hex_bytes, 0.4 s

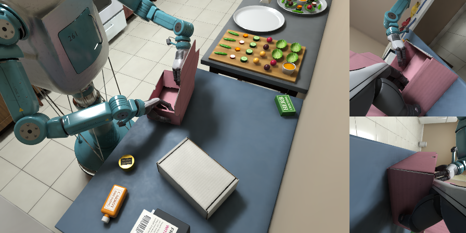R -61 758 598, 73 65 -23, 28 2 96, 5, tips 16 36 123, 22 56 125, 4 57 124. L -4 741 795, 17 96 -22, 31 16 94, 36, tips 16 -22 124, 21 -72 125, 4 -74 124. Base. Camera 790, -4 78 62, 100 5 0

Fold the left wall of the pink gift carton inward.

800800800800800800FFF8008008008008008008008008008008008008057E17FFD5F8017B37EF8058307FC80080F804800800800
